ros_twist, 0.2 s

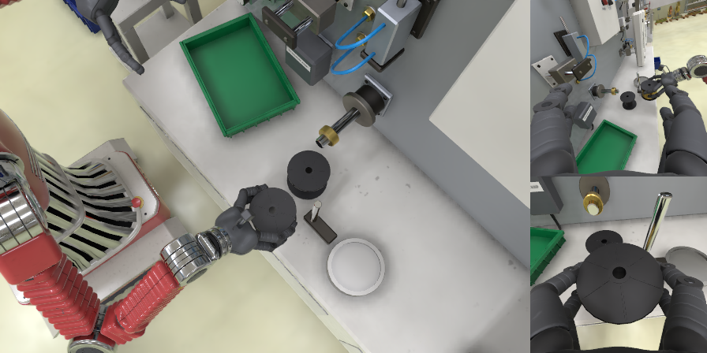R 493 -448 123, 83 1 -56, 1 -100 0, 82, tips 18 -51 146, 18 47 146, -18 48 146, -18 -44 146. L 489 -112 390, 41 -87 -27, -90 -34 -26, 126, tips 18 74 147, 18 -74 147, -18 -74 147, -18 74 147. Camera 381 -632 1057, 15 26 -95, 81 -59 -4

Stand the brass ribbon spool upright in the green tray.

right_twist: {linear: {x: 0.039, y: 0.230, z: -0.009}, angular: {x: -0.02, y: 0.00, z: 0.43}}
right_gripper: {position: 0.067}
right_thumb: {thumb_x: 0.000, thumb_y: 0.000, thumb_z: 0.000}
right_index: {index_x: 0.000, index_y: 0.000, index_z: 0.000}
right_middle: {middle_x: 0.000, middle_y: 0.000, middle_z: 0.000}
right_ring: {ring_x: 0.000, ring_y: 0.000, ring_z: 0.000}
left_twist: {linear: {x: 0.000, y: 0.000, z: 0.000}, angular: {x: 0.00, y: 0.00, z: 0.00}}
left_gripper: {position: 0.126}
left_thumb: {thumb_x: 0.000, thumb_y: 0.000, thumb_z: 0.000}
left_index: {index_x: 0.000, index_y: 0.000, index_z: 0.000}
left_middle: {middle_x: 0.000, middle_y: 0.000, middle_z: 0.000}
left_ring: {ring_x: 0.000, ring_y: 0.000, ring_z: 0.000}
